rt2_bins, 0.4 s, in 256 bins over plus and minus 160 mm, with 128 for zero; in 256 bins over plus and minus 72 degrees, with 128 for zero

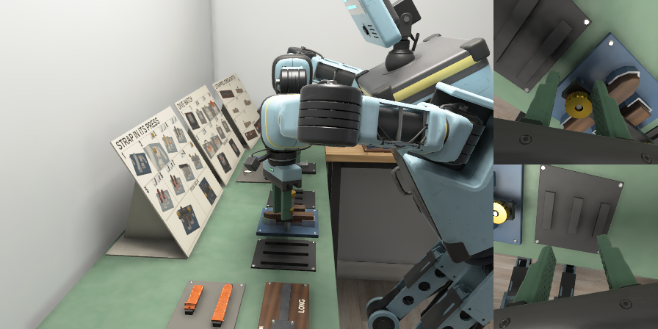R 380 -81 132, 0 0 -100, 38 -93 0, 46. L 404 167 68, 0 0 -100, 45 -89 0, 35. Base. Camera 379 1185 500, 10 -95 -30, -100 -10 -2

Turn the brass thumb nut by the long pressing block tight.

0 128 128 128 128 128 128 148 101 119 128 128 128 128 173 128 128 128
